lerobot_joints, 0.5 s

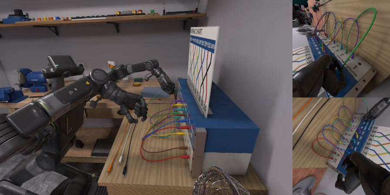R joints 152 46 -104 113 82 -77 -15, 541 -216 196, 56 -61 -56, 54 78 -31, 12, tips 17 28 106, 17 66 108, 7 44 74, -10 41 66, -22 39 59. L joints 129 45 -97 78 107 -54 -85, 702 229 143, 80 16 -57, 3 95 31, 1, tips 18 -35 106, 19 -57 108, 6 -45 63, -10 -43 56, -22 -42 51. Torso joints 136. Base. Camera 612 -694 513, -9 91 -41, 100 8 -4
{"right_j1.pos": 152.2, "right_j2.pos": 46.0, "right_j3.pos": -104.1, "right_j4.pos": 112.7, "right_j5.pos": 81.5, "right_j6.pos": -76.9, "right_j7.pos": -14.7, "right_grip.pos": 12, "right_thumb_x.pos": 17.3, "right_thumb_y.pos": 28.0, "right_thumb_z.pos": 106.3, "right_index_x.pos": 17.3, "right_index_y.pos": 65.8, "right_index_z.pos": 108.2, "right_middle_x.pos": 6.6, "right_middle_y.pos": 43.6, "right_middle_z.pos": 73.8, "right_ring_x.pos": -9.6, "right_ring_y.pos": 40.5, "right_ring_z.pos": 65.5, "right_little_x.pos": -21.6, "right_little_y.pos": 39.3, "right_little_z.pos": 59.1, "left_j1.pos": 128.8, "left_j2.pos": 44.8, "left_j3.pos": -97.1, "left_j4.pos": 77.9, "left_j5.pos": 106.6, "left_j6.pos": -54.1, "left_j7.pos": -84.7, "left_grip.pos": 1, "left_thumb_x.pos": 18.0, "left_thumb_y.pos": -34.5, "left_thumb_z.pos": 105.8, "left_index_x.pos": 19.2, "left_index_y.pos": -56.6, "left_index_z.pos": 107.6, "left_middle_x.pos": 6.1, "left_middle_y.pos": -45.1, "left_middle_z.pos": 62.9, "left_ring_x.pos": -10.0, "left_ring_y.pos": -42.9, "left_ring_z.pos": 55.7, "left_little_x.pos": -22.3, "left_little_y.pos": -42.3, "left_little_z.pos": 51.0, "t1.pos": 135.6, "forward.pos": 0.0, "left.pos": 0.0, "turn_left.pos": 0.0}

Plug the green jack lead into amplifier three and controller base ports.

{"right_j1.pos": 152.1, "right_j2.pos": 45.9, "right_j3.pos": -104.1, "right_j4.pos": 112.5, "right_j5.pos": 81.5, "right_j6.pos": -76.8, "right_j7.pos": -14.8, "right_grip.pos": 12, "right_thumb_x.pos": 17.3, "right_thumb_y.pos": 27.9, "right_thumb_z.pos": 106.2, "right_index_x.pos": 17.2, "right_index_y.pos": 65.6, "right_index_z.pos": 108.2, "right_middle_x.pos": 6.5, "right_middle_y.pos": 43.7, "right_middle_z.pos": 74.0, "right_ring_x.pos": -9.6, "right_ring_y.pos": 40.9, "right_ring_z.pos": 65.8, "right_little_x.pos": -21.3, "right_little_y.pos": 38.6, "right_little_z.pos": 58.4, "left_j1.pos": 127.9, "left_j2.pos": 43.6, "left_j3.pos": -96.7, "left_j4.pos": 75.5, "left_j5.pos": 107.0, "left_j6.pos": -54.1, "left_j7.pos": -86.2, "left_grip.pos": 0, "left_thumb_x.pos": 19.5, "left_thumb_y.pos": -52.6, "left_thumb_z.pos": 94.7, "left_index_x.pos": 22.0, "left_index_y.pos": -39.9, "left_index_z.pos": 96.4, "left_middle_x.pos": 6.1, "left_middle_y.pos": -44.5, "left_middle_z.pos": 62.6, "left_ring_x.pos": -10.7, "left_ring_y.pos": -42.6, "left_ring_z.pos": 55.5, "left_little_x.pos": -21.8, "left_little_y.pos": -42.2, "left_little_z.pos": 50.7, "t1.pos": 135.5, "forward.pos": 0.2, "left.pos": 0.0, "turn_left.pos": 0.0}
